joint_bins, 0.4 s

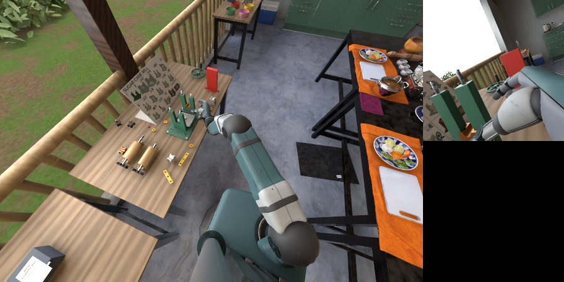R joints -47 78 73 -54 69, 564 594 891, 11 94 -31, 98 -5 22, 49, tips 15 2 126, 15 89 125, 6 43 75. Torso joints 692. Base. Head 26 61. Camera -1 202 1626, 44 21 -87, 44 -90 0

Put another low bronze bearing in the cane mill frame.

128 91 167 155 83 90 128 137 129 128 119 128 128 128 128 128 128 128 128 128 128
